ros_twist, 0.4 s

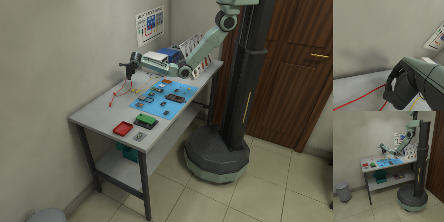R 722 -193 871, 18 -8 -98, 5 -100 9, 0, tips 23 47 129, 26 62 131, 8 54 76, -13 52 67. Base. Camera 706 1368 1668, -14 -80 -59, -98 18 -1

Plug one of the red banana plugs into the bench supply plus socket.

twist: {linear: {x: -0.100, y: -0.114, z: -0.086}, angular: {x: 0.06, y: 0.08, z: -0.25}}
gripper: {position: 0.000}
thumb: {thumb_x: 0.000, thumb_y: 0.000, thumb_z: 0.000}
index: {index_x: 0.000, index_y: 0.000, index_z: 0.000}
middle: {middle_x: 0.000, middle_y: 0.000, middle_z: 0.000}
ring: {ring_x: 0.000, ring_y: 0.000, ring_z: 0.000}
cmd_vel: {linear: {x: 0.000, y: 0.000}, angular: {z: 0.000}}
